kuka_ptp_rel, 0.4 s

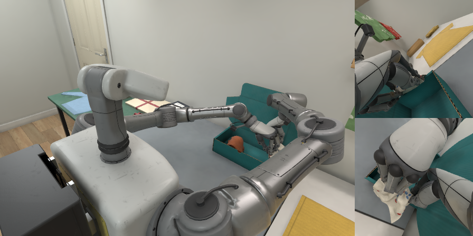R joints 94 38 -90 63 110 -66 -51, 795 -164 124, 14 -41 -90, 6 91 -40, 0, tips 16 39 135, 24 54 136, 9 53 136, -11 51 132. L joints 71 20 -51 75 97 -48 -44, 711 -165 124, 15 -41 -90, 6 91 -40, 0, tips 16 -38 135, 25 -52 135, 2 -52 136, -12 -50 131. Torso joints 639. Base. Camera -110 -346 724, 63 59 -51, 69 -73 1

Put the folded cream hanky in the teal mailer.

R: PTP_REL {A1 -2.59, A2 -2.17, A3 2.28, A4 -1.26, A5 0.84, A6 3.14, A7 -1.00}
R: GRIP(0.1)
L: PTP_REL {A1 -0.29, A2 3.30, A3 -3.58, A4 2.67, A5 -1.84, A6 -0.62, A7 2.74}
